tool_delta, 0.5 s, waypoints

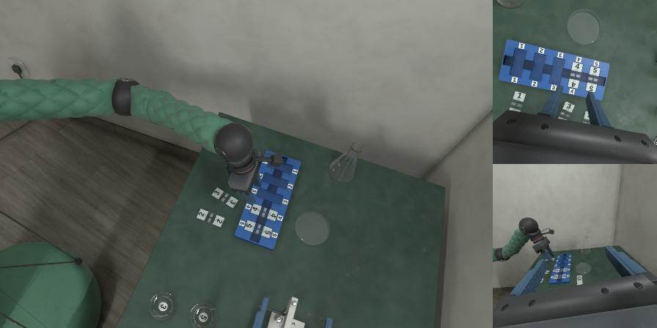R 168 766 128, 32 7 95, 94 -13 -30, 110. L 115 944 470, 33 94 -11, -33 0 -94, 44. Camera 1058, 9 86 50, 100 -10 0

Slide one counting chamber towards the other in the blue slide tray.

done
